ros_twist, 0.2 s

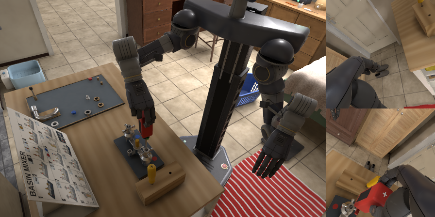R 557 -32 1147, 0 0 -100, 42 91 0, 36, tips 16 21 124, 23 71 125, 4 71 125, -10 43 56, -22 42 51. L 347 351 1016, 0 0 -100, -100 0 0, 96, tips 15 12 123, 21 -106 124, 4 -106 125, -13 -107 122, -28 -104 102. Base. Camera 937 320 1693, -58 -43 -70, -62 78 4

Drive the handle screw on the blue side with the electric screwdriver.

right_twist: {linear: {x: 0.004, y: -0.002, z: 0.002}, angular: {x: 0.00, y: -0.01, z: 0.15}}
right_gripper: {position: 0.021}
right_thumb: {thumb_x: 0.000, thumb_y: 0.000, thumb_z: 0.000}
right_index: {index_x: 0.000, index_y: 0.000, index_z: 0.000}
right_middle: {middle_x: 0.000, middle_y: 0.000, middle_z: 0.000}
right_ring: {ring_x: 0.000, ring_y: 0.000, ring_z: 0.000}
right_little: {little_x: 0.000, little_y: 0.000, little_z: 0.000}
left_twist: {linear: {x: 0.000, y: 0.000, z: 0.000}, angular: {x: 0.00, y: 0.00, z: 0.00}}
left_gripper: {position: 0.096}
left_thumb: {thumb_x: 0.000, thumb_y: 0.000, thumb_z: 0.000}
left_index: {index_x: 0.000, index_y: 0.000, index_z: 0.000}
left_middle: {middle_x: 0.000, middle_y: 0.000, middle_z: 0.000}
left_ring: {ring_x: 0.000, ring_y: 0.000, ring_z: 0.000}
left_little: {little_x: 0.000, little_y: 0.000, little_z: 0.000}
cmd_vel: {linear: {x: 0.000, y: 0.000}, angular: {z: 0.00}}
